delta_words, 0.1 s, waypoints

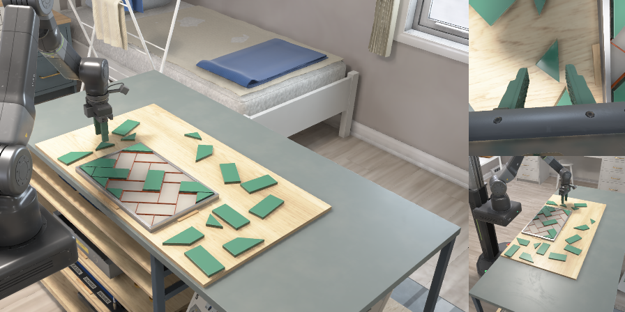R -402 911 1608, 0 100 0, 55 0 -84, 45. Base. Camera 970, 2 52 85, 100 -3 0

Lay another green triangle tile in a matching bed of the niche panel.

R right 1 down 19 tipaway 0 B499500500
